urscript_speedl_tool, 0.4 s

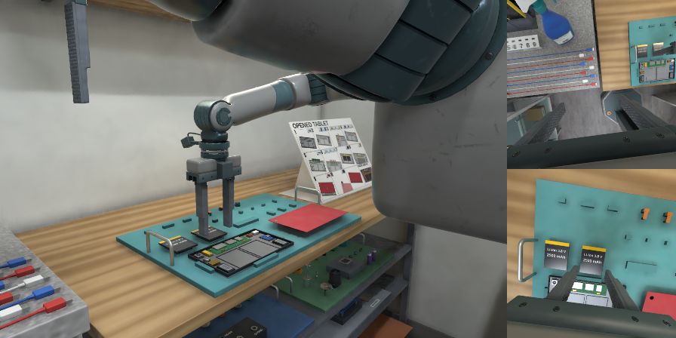R -88 298 791, 0 100 0, 68 0 73, 64. L -270 -5 410, 0 100 0, 66 0 75, 128. Base. Camera 345, 0 20 98, 100 0 0

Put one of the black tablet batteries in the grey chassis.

speedl(in_tool([0.030, -0.001, 0.024, 0.00, 0.00, 0.00]), a=5) # right
rq_move(127) # right
speedl(in_tool([0.001, 0.000, 0.000, 0.00, 0.00, 0.00]), a=5) # left
rq_move(0) # left
set_base([0.000, 0.000, 0.000])
